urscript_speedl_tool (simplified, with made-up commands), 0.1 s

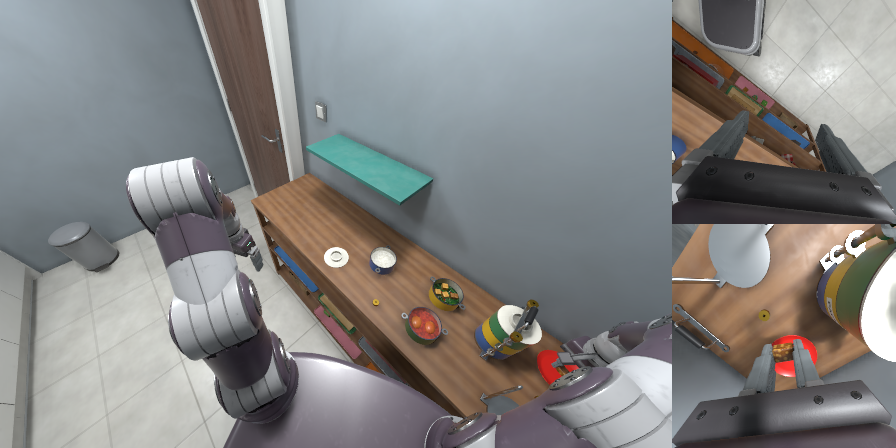R 626 720 141, 4 100 -3, -22 4 97, 27. L -292 597 416, 0 100 0, -95 0 31, 94. Base. Camera 865, 0 71 70, 100 0 0

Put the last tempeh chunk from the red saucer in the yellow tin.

right: speedl(in_tool([0.157, 0.048, -0.169, 0.08, 0.00, -0.47]), a=5)
right: rq_move(183)
left: speedl(in_tool([0.000, 0.000, 0.000, 0.00, 0.00, 0.00]), a=5)
left: rq_move(0)
set_base([0.000, 0.000, 0.00])
